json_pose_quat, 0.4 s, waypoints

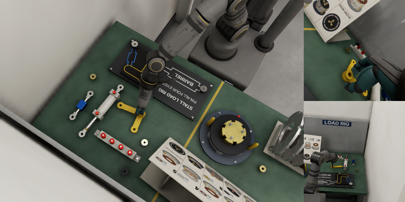R 497 -128 50, 0 0 -100, 100 10 0, 34, tips 13 16 104, 18 63 105, 3 63 105. Base. Camera 789 38 1066, -30 -14 -94, -53 85 4
{"arm": {"position": [0.497, -0.128, 0.050], "rotation": [0.000, 0.672, 0.740, -0.001], "gripper": 0.034, "thumb": [0.013, 0.016, 0.104], "index": [0.018, 0.063, 0.105], "middle": [0.003, 0.063, 0.105]}, "base": [0.000, 0.000, 0.000]}

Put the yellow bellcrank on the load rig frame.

{"arm": {"position": [0.521, -0.152, 0.047], "rotation": [0.000, 0.631, 0.776, -0.001], "gripper": 0.035, "index": [0.018, 0.064, 0.105]}}
